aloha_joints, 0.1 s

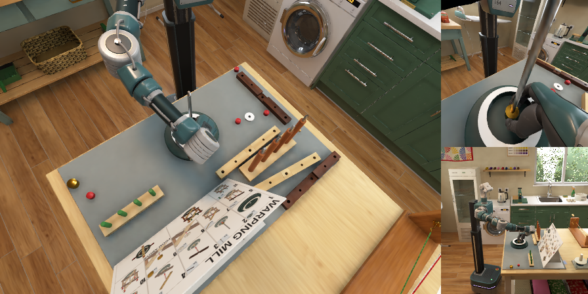R joints 81 26 -96 50 122 -108 -94, 529 -165 50, -33 -26 -91, -62 78 0, 26, tips 15 26 124, 24 67 125, 6 67 125, -10 40 65, -21 39 58. Torso joints 719. Base. Camera 882 -275 726, -35 24 -91, 40 91 9
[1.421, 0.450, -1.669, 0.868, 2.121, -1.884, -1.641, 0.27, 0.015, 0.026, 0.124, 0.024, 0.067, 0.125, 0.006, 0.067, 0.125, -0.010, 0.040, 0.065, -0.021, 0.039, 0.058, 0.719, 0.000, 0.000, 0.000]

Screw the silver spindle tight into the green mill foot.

[1.418, 0.463, -1.660, 0.874, 2.132, -1.870, -1.611, 0.11, 0.017, 0.043, 0.120, 0.023, 0.058, 0.123, 0.006, 0.059, 0.122, -0.010, 0.040, 0.062, -0.020, 0.039, 0.056, 0.719, 0.000, 0.000, 0.000]
